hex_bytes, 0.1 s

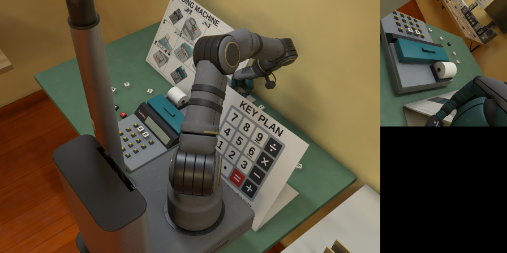R 168 955 990, 1 100 0, -93 1 37, 6, tips 13 25 104, 13 51 105, 5 37 55. Base. Camera 1101, 1 75 66, 100 -1 0

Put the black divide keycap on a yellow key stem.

8AF8F374C8067F5819FFF8008008008008008008018017EE800800800
